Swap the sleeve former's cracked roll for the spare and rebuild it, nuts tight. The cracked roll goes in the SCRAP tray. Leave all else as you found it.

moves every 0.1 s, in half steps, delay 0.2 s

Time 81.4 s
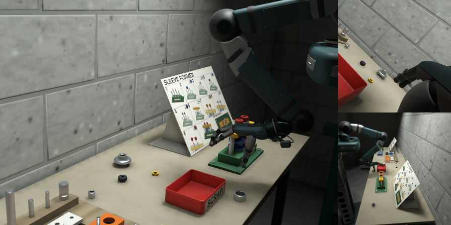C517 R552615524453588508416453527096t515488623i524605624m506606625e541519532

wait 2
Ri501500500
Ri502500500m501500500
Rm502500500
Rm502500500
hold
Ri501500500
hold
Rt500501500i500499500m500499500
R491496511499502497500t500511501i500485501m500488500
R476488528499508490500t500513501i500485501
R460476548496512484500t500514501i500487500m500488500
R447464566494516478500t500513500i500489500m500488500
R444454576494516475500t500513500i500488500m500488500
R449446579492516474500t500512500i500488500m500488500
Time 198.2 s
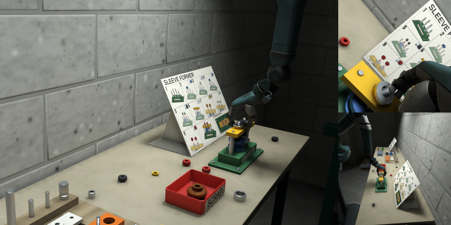C517 R570608571507599510416501554036t515522625i524573626m507573625e601468546

R500500500t500497500i500504500m500504500
R501488498t500490499i500510500m500510500
R502476501500502500500i500508500
R507476509496510502500t500495500i500503500m499503500
R513482517494518506500t500501500m499498500
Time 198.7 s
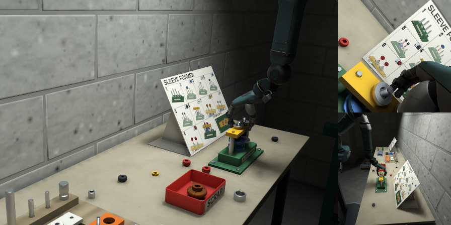C517 R570606571507599510416501554055t515512624i524582626m507582626e602465544

R515486523491522507500
R515488523490524508500i500499500
R515488523492524509500
R516490521493522508500
R511492516495514504500
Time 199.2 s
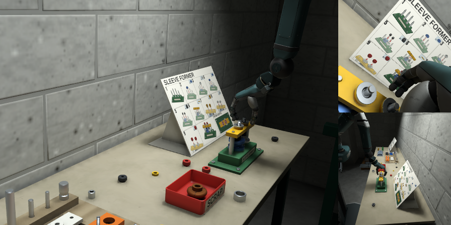C517 R573602576502600502428500569053t515513624i524581626m506580626e607463545

hold
hold
hold
R469502486500490500500
R439502478500484500500
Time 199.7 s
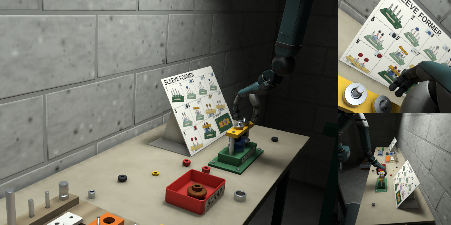C517 R574601578500600500432500574053t515513624i524581626m506580626e609462546

R432502497500488500500
R447506522
R470512524
R489516510
R498512496502498501500
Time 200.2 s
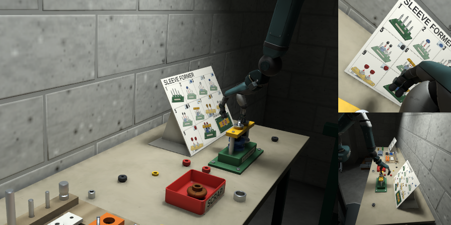C517 R561602579500600499427501568053t515513624i524581626m506580626e603465545

R499504490
hold
hold
hold
hold
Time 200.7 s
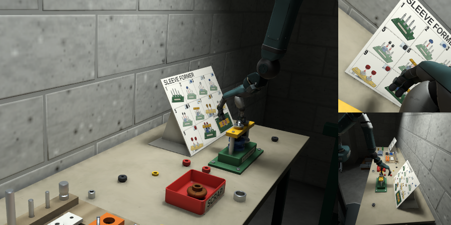C517 R561604578500600500426500567053t515513624i524581626m506580626e602466545

hold
R500500507
R501498510500502500500
R500492507
R504484498
R519484479
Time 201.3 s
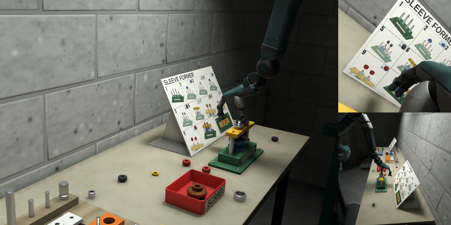C517 R561603579500600500427500568053t515513624i524581626m506580626e602466545

R532490461500498500500
R531496444500494500500
R516500437498490499500
R479502446498486499500
R449506461500484500500
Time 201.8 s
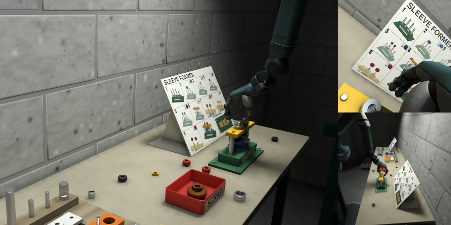C517 R567601569500600500424500565053t515513624i524581626m506580626e604462541

R457514479500488500500
R481518493
R497512501
R500504504500502500500
hold
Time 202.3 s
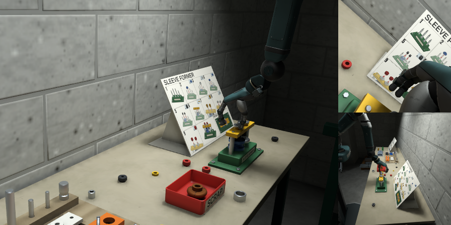C517 R560604564500600500419500559053t515513624i524581626m506580626e599465539

R499500502
hold
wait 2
R500500493500498500500
R500498488
R500490493
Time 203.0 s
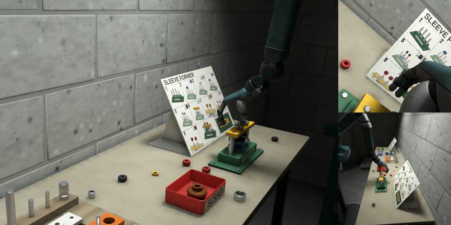C517 R559604564500600500420500560053t515513624i524581626m506580626e599465540

R505484503500502500500
R530484516500508500500
R553490524500514500500
R543496518500512500500
hold
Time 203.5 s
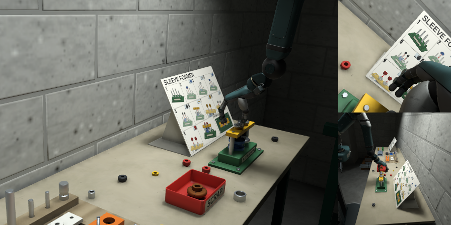C517 R563601565500600500421500562053t515513624i524581626m506580626e603462540

R503500502
hold
R496500500500498500500
R469502489500492500500
R443506478500486500500
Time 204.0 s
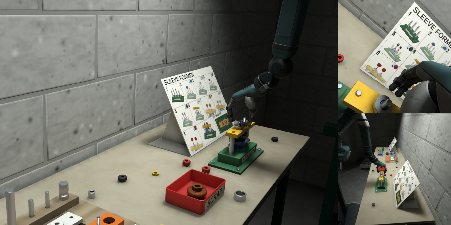C517 R567601566500600500424500565053t515513624i524581626m506580626e604462540

R453514481500488500500
R481518493
R499512502
R501504505500502500500
hold
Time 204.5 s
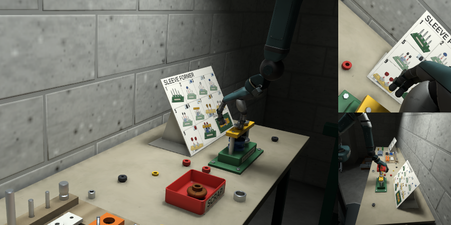C517 R559604564500600500419500559053t515513624i524581626m506580626e599465539

hold
hold
hold
hold
R499500495500498500500
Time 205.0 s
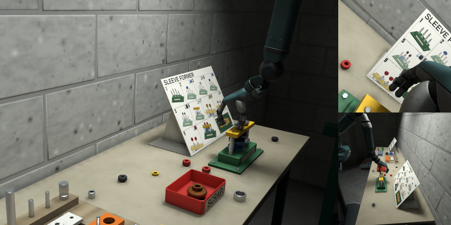C517 R559604564500600500420500559053t515513624i524581626m506580626e599465539

R499498490
R500490493
R506482501500502500500
R531484514500508500500
R556490524500514500500
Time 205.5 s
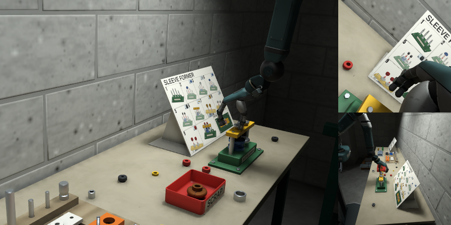C517 R559603563500600500419500559053t515513624i524581626m506580626e600463538

R546496520500512500500
hold
hold
hold
hold
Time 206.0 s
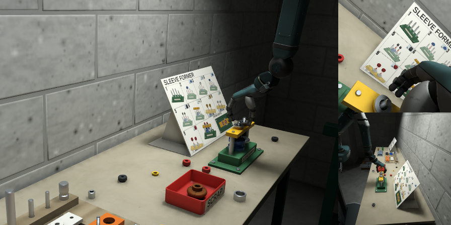C517 R567601566500600500424500565053t515513624i524581626m506580626e604462540

hold
hold
R502500501
hold
hold
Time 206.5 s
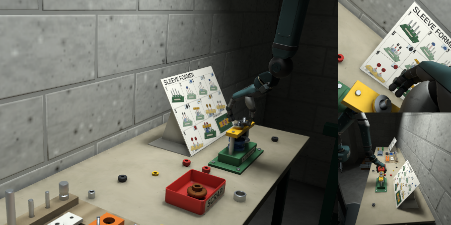C517 R567601567500600500424500565053t515513624i524581626m506580626e604462540

hold
hold
R468502488500492500500
R443506478500486500500
R453514481500488500500
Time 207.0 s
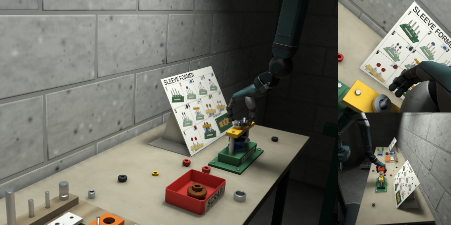C517 R565601566500600500423500563053t515513624i524581626m506580626e603462540

R482518492
R499512502
R501504505499502502500
R500500504
R499500502500500500500
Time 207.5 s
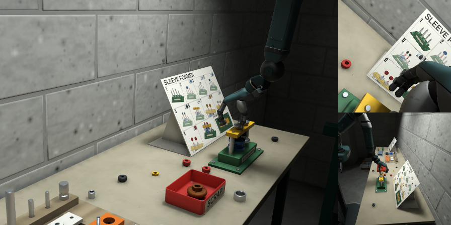C517 R560604564500600500419500559053t515513624i524581626m506580626e599465539

hold
hold
hold
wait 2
R501500498
hold
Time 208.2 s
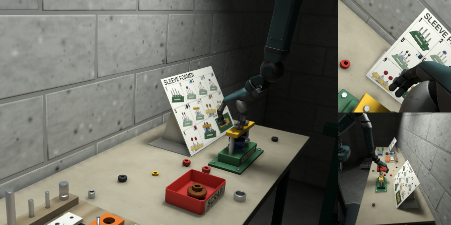C517 R559604564500600500420500560053t515513624i524581626m506580626e599465540

hold
hold
R499500495
R497498489500498500500
R500490493
R506484501500500500500
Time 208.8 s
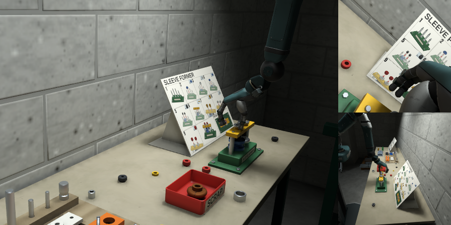C517 R559604563500600500419500559053t515513624i524581626m506580626e599465539

R530484516500508500500
R553490524500514500500
R544496519500512500500
hold
hold
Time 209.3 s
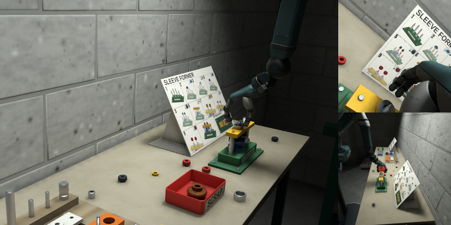C517 R566601566500600500423500564053t515513624i524581626m506580626e603462540

hold
R496500530500504500500
R489500558500508500500
R474502564500508500500
R465506551
